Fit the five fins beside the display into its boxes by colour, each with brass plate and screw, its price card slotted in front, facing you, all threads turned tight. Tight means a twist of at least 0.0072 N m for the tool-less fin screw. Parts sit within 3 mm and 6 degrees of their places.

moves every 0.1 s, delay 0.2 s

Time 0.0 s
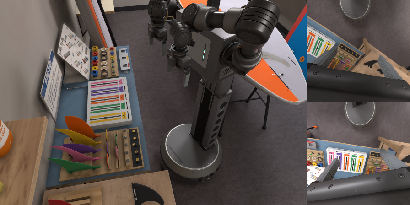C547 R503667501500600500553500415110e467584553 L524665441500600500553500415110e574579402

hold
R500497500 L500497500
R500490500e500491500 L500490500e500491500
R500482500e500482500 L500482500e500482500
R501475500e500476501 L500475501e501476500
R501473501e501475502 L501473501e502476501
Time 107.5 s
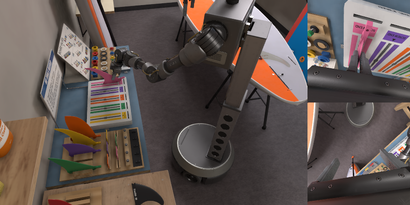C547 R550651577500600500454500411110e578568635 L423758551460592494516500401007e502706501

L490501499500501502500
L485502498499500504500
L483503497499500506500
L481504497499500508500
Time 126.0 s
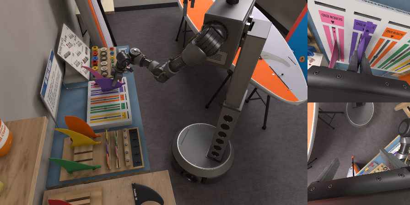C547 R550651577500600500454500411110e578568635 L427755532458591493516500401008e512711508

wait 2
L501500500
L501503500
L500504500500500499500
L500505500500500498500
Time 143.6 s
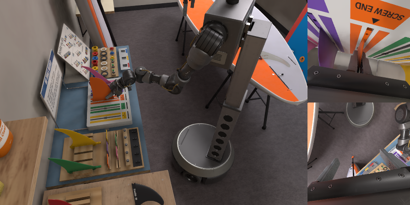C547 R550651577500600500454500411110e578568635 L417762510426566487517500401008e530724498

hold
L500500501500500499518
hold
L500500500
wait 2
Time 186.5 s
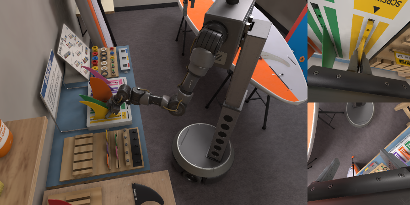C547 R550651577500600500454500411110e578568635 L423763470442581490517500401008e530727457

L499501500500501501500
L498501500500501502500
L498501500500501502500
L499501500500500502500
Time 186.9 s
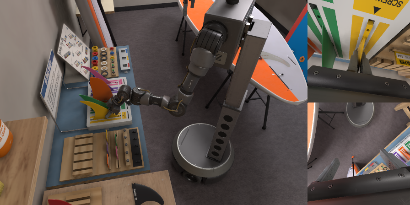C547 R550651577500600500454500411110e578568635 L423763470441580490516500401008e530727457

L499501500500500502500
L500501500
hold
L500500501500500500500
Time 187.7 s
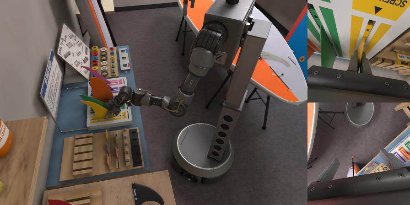C547 R550651577500600500454500411110e578568635 L422764470438578490516500401008e531727456

hold
hold
hold
hold
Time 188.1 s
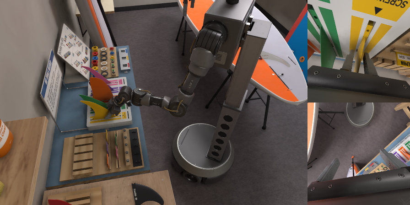C547 R550651577500600500454500411110e578568635 L422764470438578489516500401026e531727456

L507490502
L516480503
L525469503
L532466501500499499500
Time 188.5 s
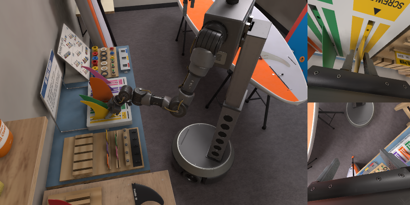C547 R550651577500600500454500411110e578568635 L424762470438578490517500401026e532727456

L534478489501495495500
L534497475502492491500
L534513464503488487500
L533520459504487486500
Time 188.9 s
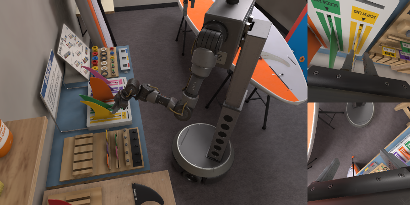C547 R550651577500600500454500411110e578568635 L437752468442580488520500402026e538727449

L532522458505487486500
L530521462505488487500
L523516471503490490500
L515510480502493494500
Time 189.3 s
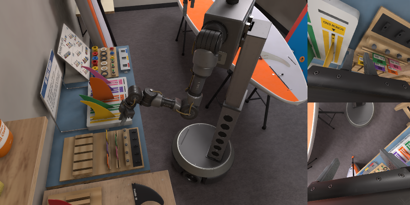C547 R550651577500600500454500411110e578568635 L449759452460590485536501407026e546730454

L507505490501497497500
hold
hold
hold
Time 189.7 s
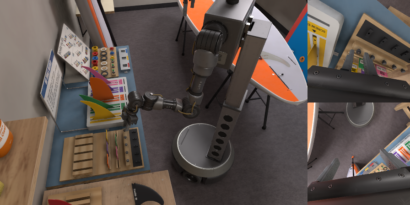C547 R550651577500600500454500411110e578568635 L455763445468594485543501410026e547731456

L497505498
L494509497
L493511497
L494509498
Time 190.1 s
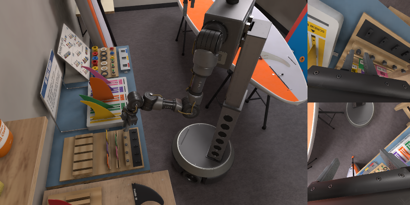C547 R550651577500600500454500411110e578568635 L454764445468594485544500410026e547730456

L496505499
L499501499
hold
hold
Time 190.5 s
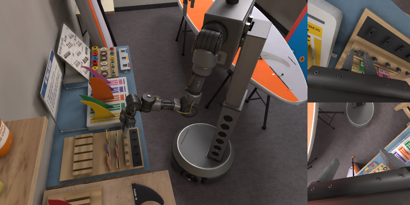C547 R550651577500600500454500411110e578568635 L452767444468594485544500410026e545730458

hold
L500500500500499500474
hold
hold
hold
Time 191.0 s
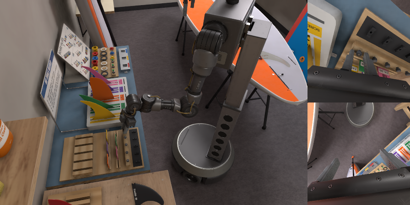C547 R550651577500600500454500411110e578568635 L452767444468594485544500410026e545730458

hold
hold
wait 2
L500489500
L500478502
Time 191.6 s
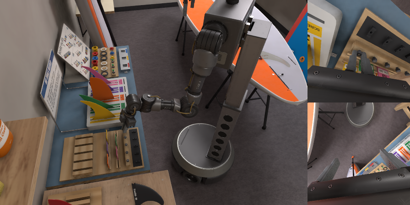C547 R550651577500600500454500411110e578568635 L452767444468594485544500410013e545730458

L498473509
L495476519
L491485535
L487494549
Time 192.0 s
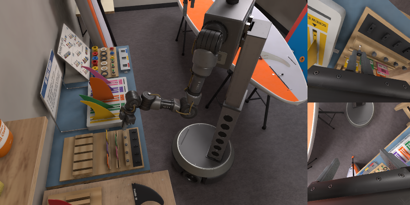C547 R550651577500600500454500411110e578568635 L452760445468593484544500410013e544730455

L486500556
L486501558
L486501558
L486500558
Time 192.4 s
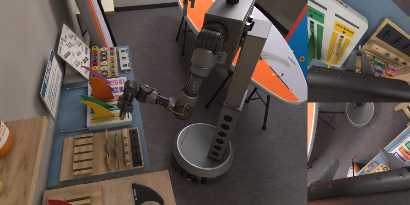C547 R550651577500600500454500411110e578568635 L447756463468593484545500410013e536727451

L486500558
L487500558
L486500559
L486500558
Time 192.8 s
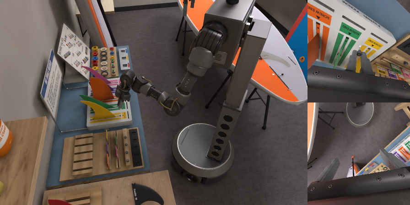C547 R550651577500600500454500411110e578568635 L442757486468593484545500410013e524724456

L487500558
L487500557
L487500558
L487500556
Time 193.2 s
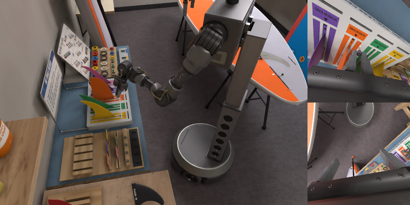C547 R550651577500600500454500411110e578568635 L436757512468594484545500411013e510718474

L487500556
L487500555
L488503548
L490505539
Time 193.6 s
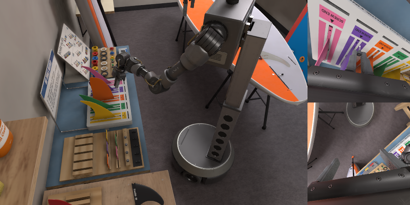C547 R550651577500600500454500411110e578568635 L431757533468594484545500410013e504713488

L492506527
L494504518
L496503509
hold
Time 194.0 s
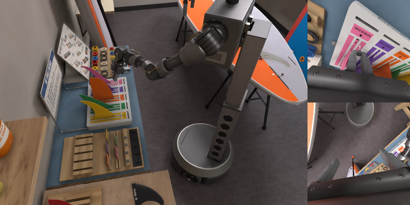C547 R550651577500600500454500411110e578568635 L427759549468593484545500410013e501704505

hold
hold
hold
hold
L501500500500500499500
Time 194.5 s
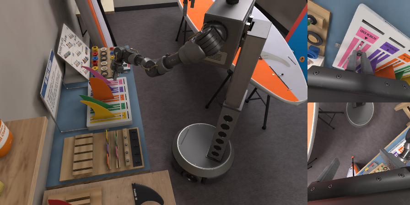C547 R550651577500600500454500411110e578568635 L426759551468593484544500410013e500702508

L501502499
L500503499500500499500
L500505499500500499500
L500506500
L499506500499500500500
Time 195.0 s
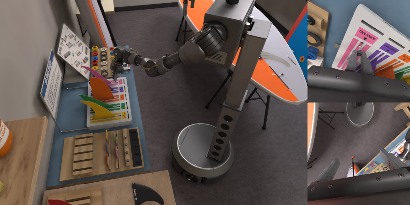C547 R550651577500600500454500411110e578568635 L426760551469594484544499410013e500702508

L498506500498500500500
L498505500498500499500
L499505500498500499500
L500504500
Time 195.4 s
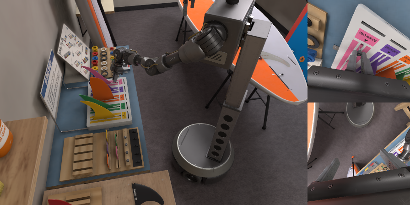C547 R550651577500600500454500411110e578568635 L426763551470594482544497410013e500699510

L500504500
L500503500
L500502500
hold
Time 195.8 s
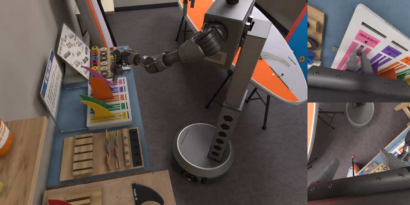C547 R550651577500600500454500411110e578568635 L425765551471594481544496410013e499698512

hold
L500500500501508500500
L500500501502516500500
L500501500503521500500
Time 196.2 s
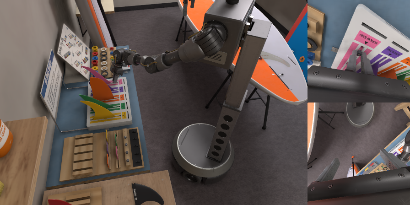C547 R550651577500600500454500411110e578568635 L425765551470594481544496410013e499698512

L500500500503520501510
L500500500502513500503
L501500500501505500500
L500500501
